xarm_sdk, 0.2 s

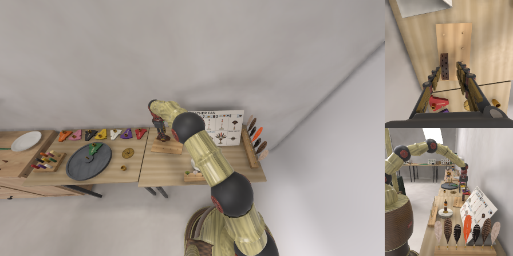R 575 525 136, -1 0 -100, -100 -9 1, 44. Base. Camera 53 213 937, 61 10 -79, 17 -98 0
arm.set_servo_cartesian([574.6, 525.1, 136.0, 179.6, -0.2, -85.1])
arm.set_gripper_position(285)
base.move(0.0, 0.0, 0.0)

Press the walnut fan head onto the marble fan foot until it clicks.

arm.set_servo_cartesian([588.0, 546.3, 124.2, 180.0, 0.3, -85.7])
